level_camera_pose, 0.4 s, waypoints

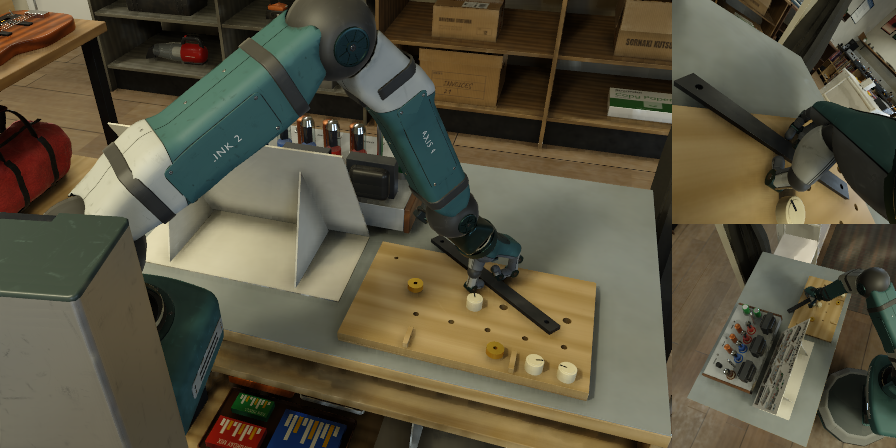R 244 753 849, -1 100 3, 89 0 46, 19, tips 17 23 107, 17 71 108, 6 44 74. Base. Camera 767, -2 59 81, 100 3 0
R561688462499600503589500546019t500500500i500500500m500500500 B500500500

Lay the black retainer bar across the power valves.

R560689463501600499586500551019t500499500
